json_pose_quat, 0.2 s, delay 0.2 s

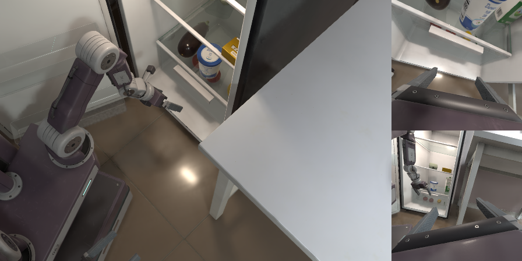R 353 -36 482, 38 92 -7, 85 -32 43, 110. L 251 535 311, 39 37 -84, 88 -41 23, 110. Camera 584 -94 1674, -13 37 -92, 93 36 1
{"right": {"position": [0.353, -0.036, 0.482], "rotation": [0.245, -0.504, -0.531, -0.636], "gripper": 0.110}, "left": {"position": [0.251, 0.535, 0.311], "rotation": [0.046, -0.793, -0.542, -0.275], "gripper": 0.110}}

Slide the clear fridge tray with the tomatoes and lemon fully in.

{"done": true}
